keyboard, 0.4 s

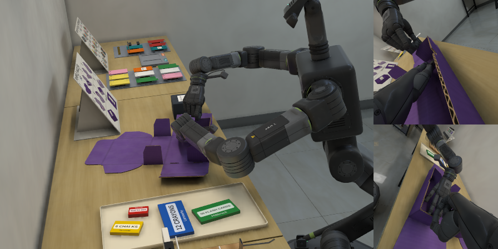R -21 777 1898, -9 99 -7, -24 -9 -97, 0, tips 20 41 105, 19 50 107, 7 45 63, -10 43 56, -22 42 51. L -51 870 1783, -2 99 15, -5 15 -99, 30, tips 56 -104 74, 27 -143 97, 4 -154 100, -17 -144 98, -40 -123 85. Base. Camera 1643, -3 38 92, 100 8 0

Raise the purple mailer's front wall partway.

R> d3 r1 thumb -2 -14 9 index -3 12 10 middle 0 1 -3 ring 0 1 -2 little -1 1 -2 L> x15 middle 1 1 1
